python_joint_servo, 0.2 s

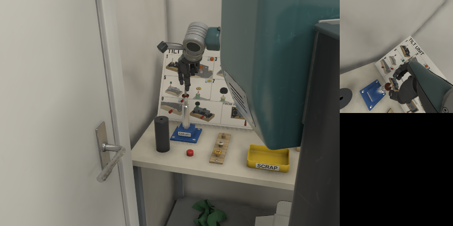R joints 66 10 -77 71 31 -70 64, 671 70 208, 3 0 -100, 100 0 3, 36, tips 15 21 124, 24 72 125, 6 73 125, -10 41 65, -21 39 59. Torso joints 842. Base. Camera -420 280 666, 88 -12 -46, -16 -99 -4
arm.servo_j([1.160, 0.180, -1.349, 1.239, 0.540, -1.229, 1.123])
arm.gripper.move(0.036)
arm.move_thumb(0.015, 0.021, 0.124)
arm.move_index(0.024, 0.072, 0.125)
arm.move_middle(0.006, 0.073, 0.125)
arm.move_ring(-0.010, 0.041, 0.065)
arm.move_little(-0.021, 0.039, 0.059)
torso.move(0.842)
base.move(0.000, 0.000, 0.000)

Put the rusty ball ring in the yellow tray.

arm.servo_j([1.132, 0.172, -1.358, 1.212, 0.511, -1.193, 1.133])
arm.gripper.move(0.032)
arm.move_thumb(0.015, 0.025, 0.124)
arm.move_index(0.024, 0.071, 0.125)
arm.move_middle(0.006, 0.071, 0.125)
arm.move_ring(-0.010, 0.041, 0.066)
arm.move_little(-0.021, 0.039, 0.058)
